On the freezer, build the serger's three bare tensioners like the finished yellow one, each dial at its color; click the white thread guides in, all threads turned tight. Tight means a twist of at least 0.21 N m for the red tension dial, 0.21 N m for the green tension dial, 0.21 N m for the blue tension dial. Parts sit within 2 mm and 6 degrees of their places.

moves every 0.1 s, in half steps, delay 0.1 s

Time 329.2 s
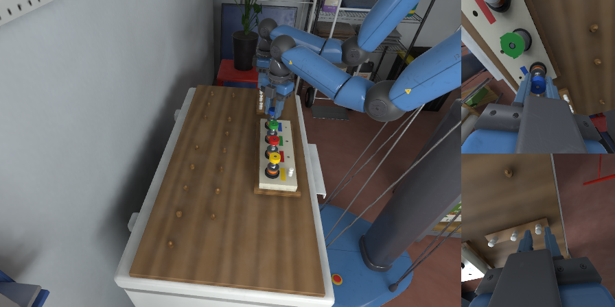C543 R536648513500600500521500598027e608593477 L540639447500600500433500574029e595587389

L500498498500604500500
L500498498500604500500
L500498498500602500500
L500498498498602500500
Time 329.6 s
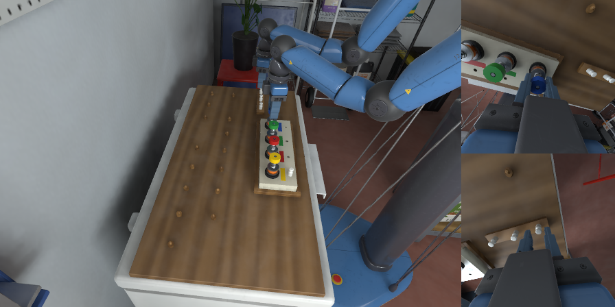C543 R536648513500600500521500598027e608593477 L540639447500600500505500600029e595587389

L500498498498604500500
L500498498498604500500
L500498498498604500500
L500500498498604500500
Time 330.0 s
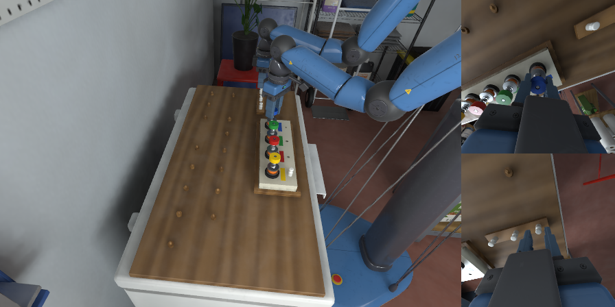C543 R536648513500600500521500598027e608593477 L540639447500600500574500567029e595587389

L500500498498604500500
L500500498498604500500
L500500498498604500500
L498500498498604500500
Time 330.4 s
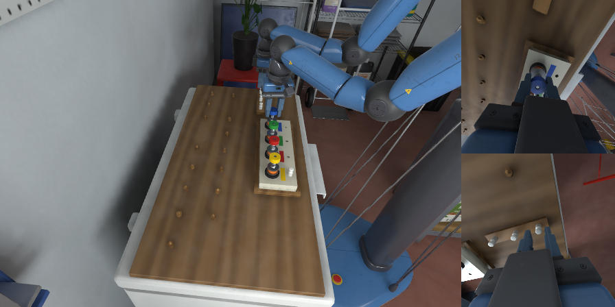C543 R537648513500600500521500598027e608593477 L540639447500600500600500495029e595586389

L498500498498602500500
L498500498500604500500
L498500498500604502500
L498500498500604502500
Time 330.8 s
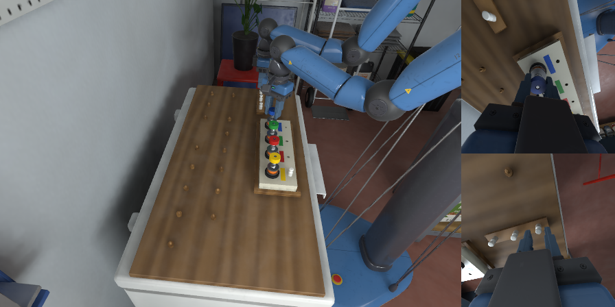C543 R537648513500600500521500598027e608593477 L540639447500600500567500426029e594586389

L498500498500602500500
L498500498500602500500
L498500498500604500500
L498500498500598500512
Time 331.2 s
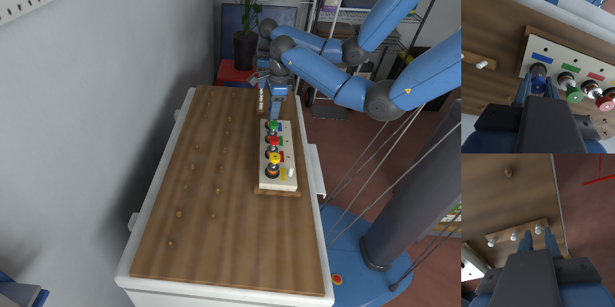C543 R537648513500600500521500598027e608593477 L540639447500600500496500400029e595586389

L498500498500560500500
L498500498500520500500
hold
L500498500500492500500
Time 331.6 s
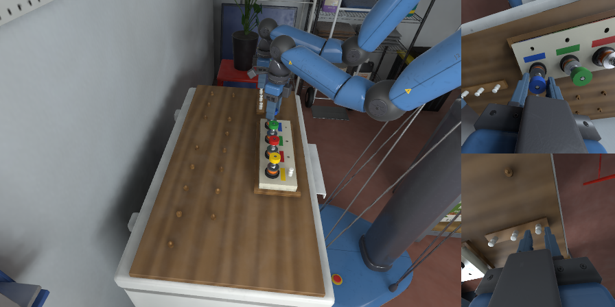C543 R536648513500600500521500598027e608593477 L540639447500600500451500413041e595586389

L502498502500456500500
L502500502500418500500
L502500500500400500500
L500498500500398502500
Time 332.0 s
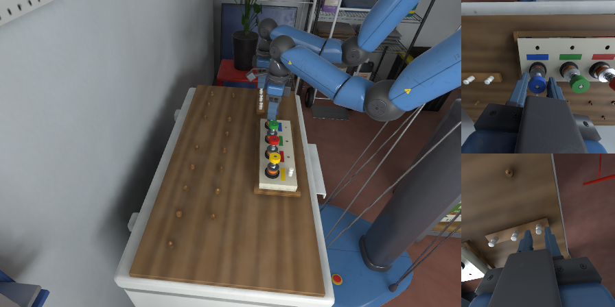C543 R536648513500600500521500598027e608593477 L540639447500600500481500402041e594586389

L500500500500396502500
L500500500500396500500
L500500498500396500500
L500498500500396500500
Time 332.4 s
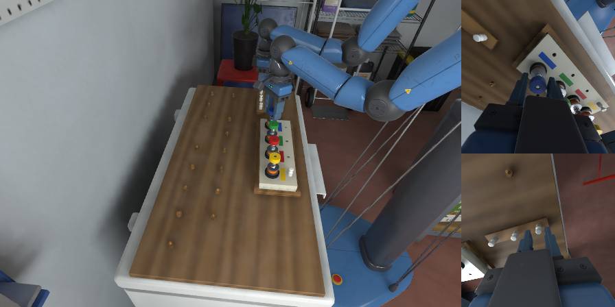C543 R536648513500600500521500598027e608593477 L540639447500600500564500423041e595586389

L502500500500396500500
L500500500500398500500
L500500500500398500500
L500498500500396500500
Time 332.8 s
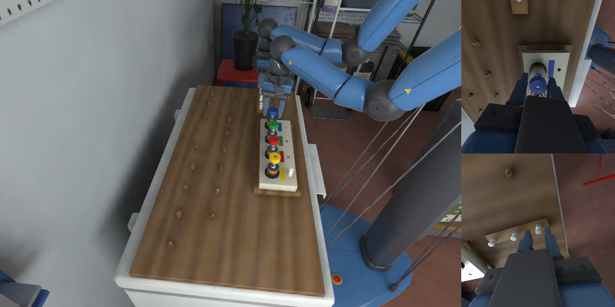C543 R536648513500600500521500598027e608593477 L540639447500600500598500481041e595586389

L500498500500396500500
L500500500500398502500
L500500500500398502500
L502500500500396500500
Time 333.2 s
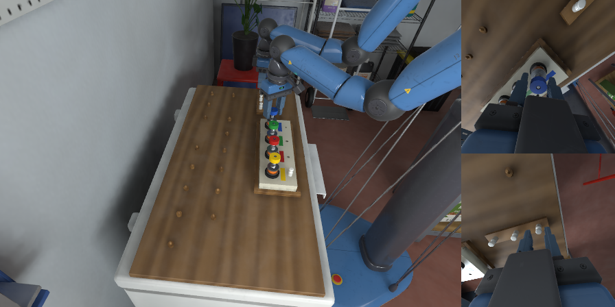C543 R536648513500600500521500598027e608593477 L540639447500600499577501564041e595586389

L500498498500396500500
L500498498500396500500
L500500500502396500500
L500500500502398500500
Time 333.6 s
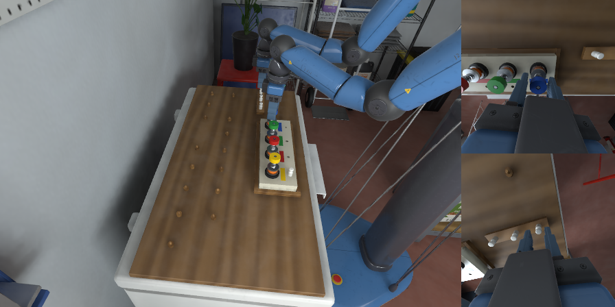C543 R536648513500600500521500598027e608593477 L540639447500600499519501598041e594586389

L502500500500398500500
L502500500500396500500
L500500500500396500500
L500498500500396500500
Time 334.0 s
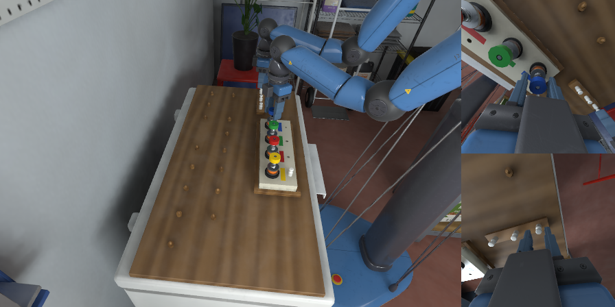C543 R536648513500600500521500598027e608593477 L540639447500600500444500583041e595586389

L500498500500398500500
L500500500500398502500
L500500500500396502500
L502500500500402500500
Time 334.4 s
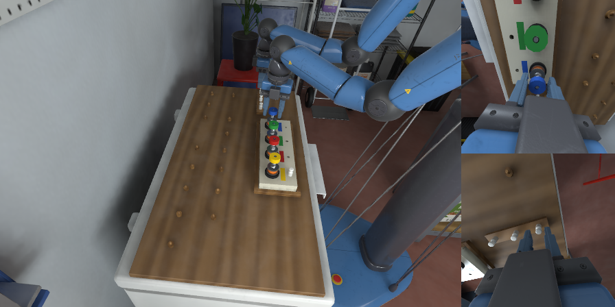C543 R536648513500600500521500598027e608593477 L540639447500600500402500519041e595586389

L500500500500440500500
L500498500500480500500
hold
L500500498500500500480
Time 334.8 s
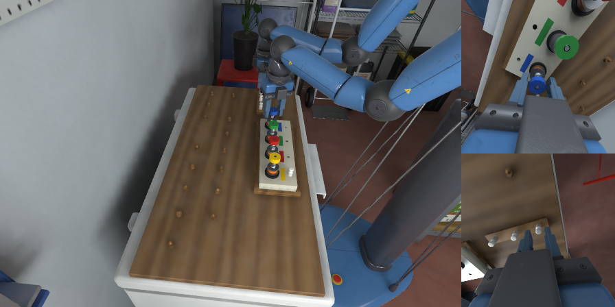C543 R536648513500600500521500598027e608593477 L540639447500600500404500473041e595586389

hold
hold
hold
hold
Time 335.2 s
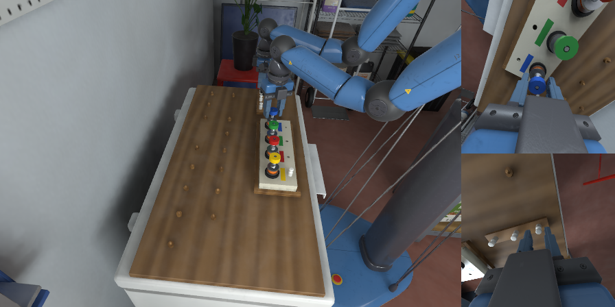C543 R536648513500600500521500598027e608593477 L540639447500600500404500473031e595586389

hold
hold
hold
L498500500500544500500
L498500500500590500500
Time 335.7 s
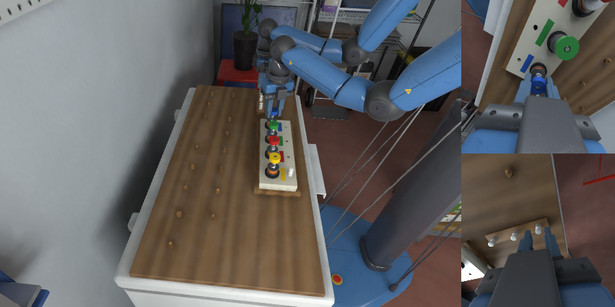C543 R537648513500600500521500598027e608593477 L540639447500600500403500477029e595586389

L500500500500606500500
L500500500500608500500
L500500500500608500500
L500500500500606500500
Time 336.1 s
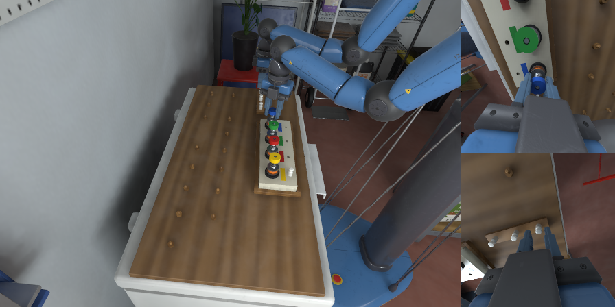C543 R536648513500600500521500598027e608593477 L540639447500600500416500554029e595586389

L500500500500606500500
L500500500500608500500
L500500500500608500500
L500500498500606500500
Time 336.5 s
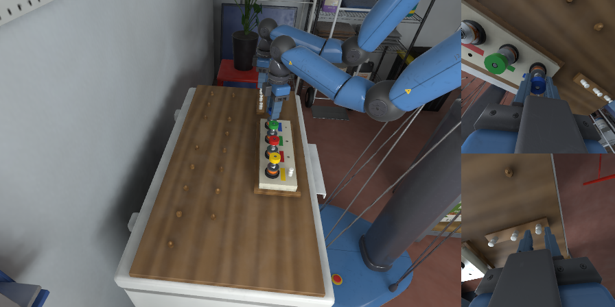C543 R536648513500600500521500598027e608593477 L540639447500600500480500598029e595586389

L500500498498606500500
L500500498498608500500
L500500498498608500500
L500500498498606500500
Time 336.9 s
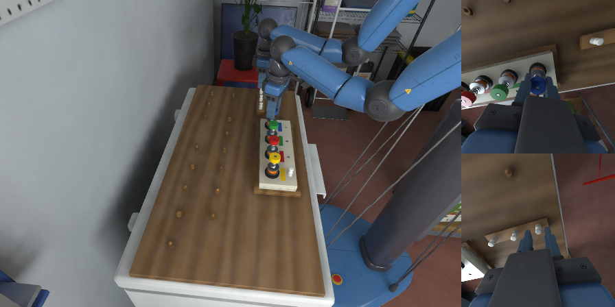C543 R537648513500600500521500598027e608593477 L540639447500600500558500582029e595586389

L500500498498606500500
L500500498498608500500
L500500498498608500500
L500500498498608500500
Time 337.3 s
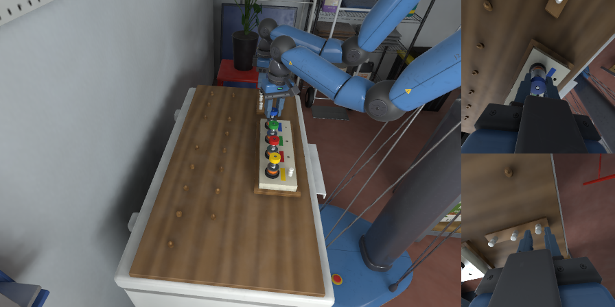C543 R537648513500600500521500598027e608593477 L540639447500600500600500505029e595586389

L500500496498606500500
L498500496498606500500
L498500498498606500500
L498500498498606500500
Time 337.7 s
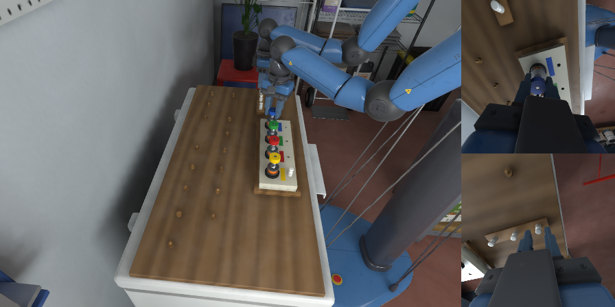C543 R537648513500600500521500598027e608593477 L540639447500600500579500439029e595587389

L498500498498608500500
L498500498498604500500
L498500498498580500500
L498500498500556500500
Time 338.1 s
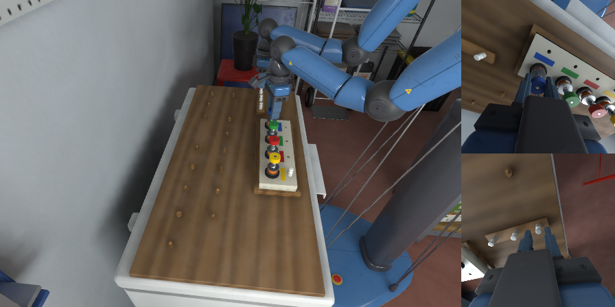C543 R537648513500600500521500598027e608593477 L540639447500600500514500401029e595586389

L498500498500546500500
L498500498500544502500
L498500498500546502500
L498500500500544500500
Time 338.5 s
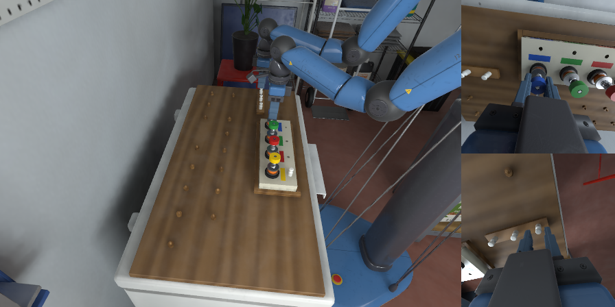C543 R537648513500600500521500598027e608593477 L540639447500600500479500402029e595587389

L498500500500528500500
hold
hold
R500508500
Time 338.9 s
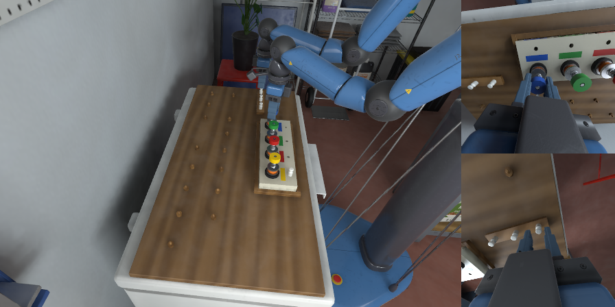C543 R537648513500600500521500598027e608593477 L540639447500600500464500407029e595586389

R500518500
R500526500
R500528500
R500526500
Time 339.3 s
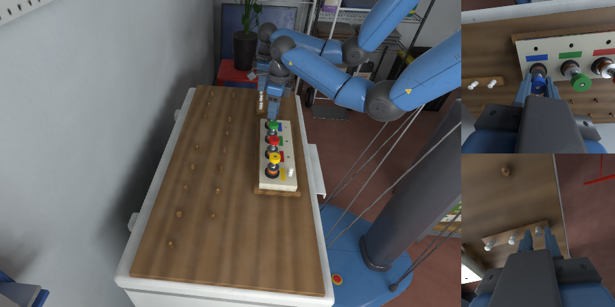C543 R537652513500600500521500598027e608593477 L540639447500600500464500407029e595586389

R500522500
R500514500
R500508500
hold
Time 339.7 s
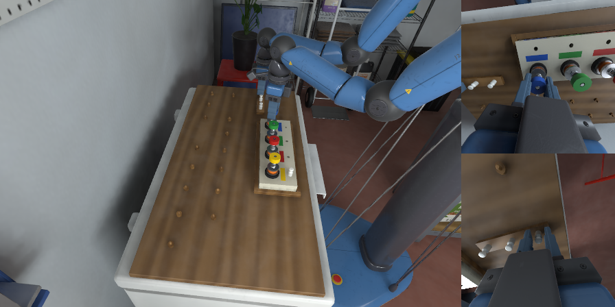C543 R537656513500600500521500598027e608593478 L540639447500600500464500407029e595586389

hold
hold
R500500500500500500473 L498500500500500500515
hold
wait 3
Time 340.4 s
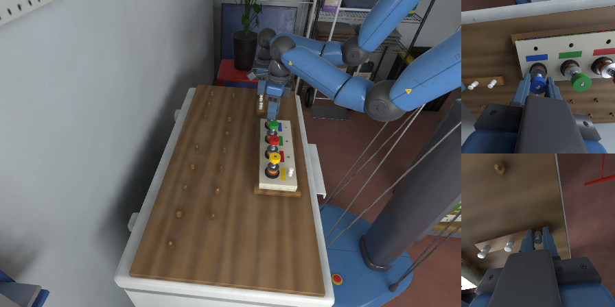C543 R537656513500600500521500598014e608593478 L540639447500600500464500407040e595586389

hold
hold
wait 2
L500496500500456502500
L500496500500410502500
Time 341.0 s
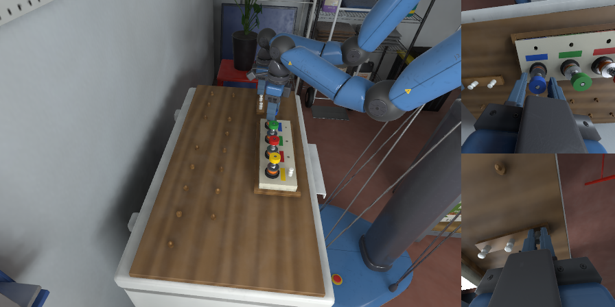C543 R537656513500600500521500598013e608593478 L540639447500600500476500403044e595586389

L500496498500394500500
L500494498500392500500
L500494500500392500500
L502496500500392500500
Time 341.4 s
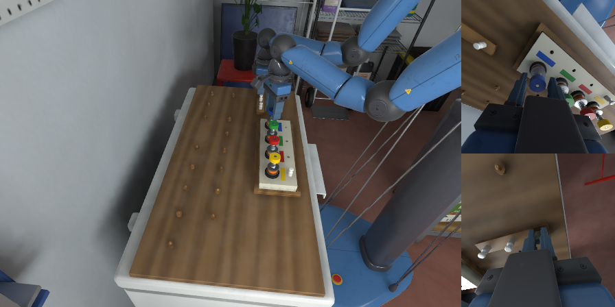C543 R537656513500600500521500598013e608593478 L540638447500600500545500411044e595586389

L502496500500392500500
L500494500500392500500
L500494500500392500500
R500498498 L500496500500392500500
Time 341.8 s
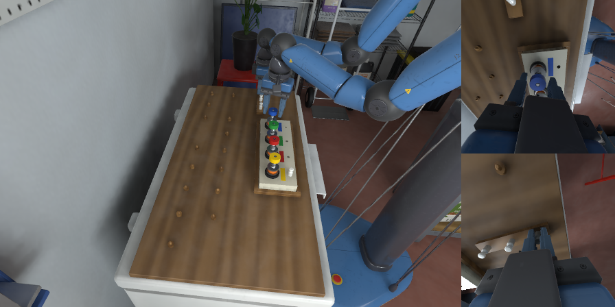C543 R537656513500600500521500598013e608593478 L540637447500600500596500473044e595586389

R500486498 L500496500500392500500
R500474500 L500492500500398500500
R500464498 L500478498500436500500
R503458492 L501464492500476500500
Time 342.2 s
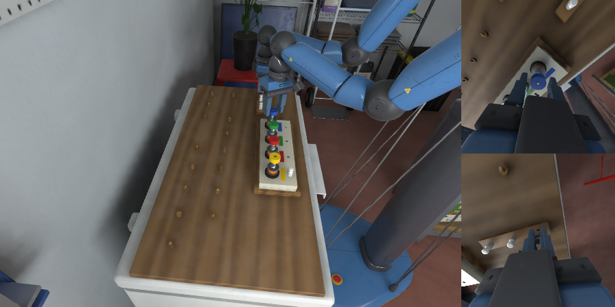C543 R537653513500600500521500598013e608593477 L540636447500600500589500546044e594586389

R505454472 L498462474500488500500
R507454448 L496468451500486500500
R509456421 L495474425500476500500
R511460401 L493480405500468500500
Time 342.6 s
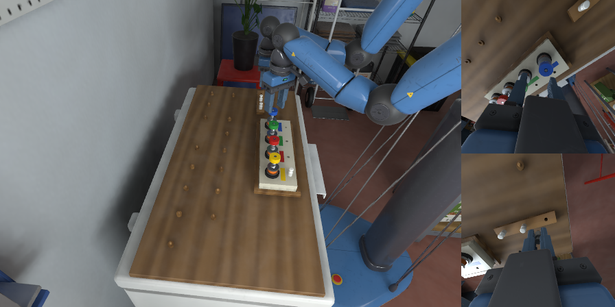C543 R538643505500600501521500598013e610594475 L539628439500600500582500557044e595588386

R512464395 L492486395504466504500
R514468393 L490490395505466507500
R514470391 L490496395505464509500
R514470393 L488502394505464509500
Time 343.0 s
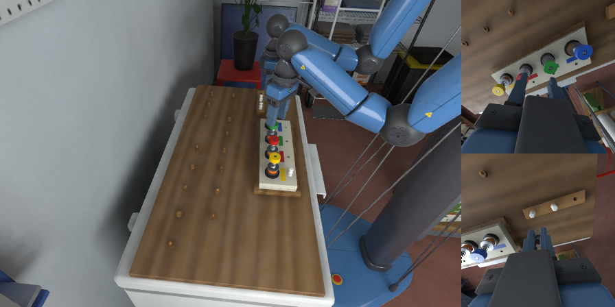C543 R540635482500600501521499598013e616596468 L537625416496600503565500576044e600593374

R512472393498500504500 L490506397503464506500
R510474392497500510500 L492510395500464502500
R510478392497500512500 L492514393498466496500
R510484390495500510500 L492518393497466490500
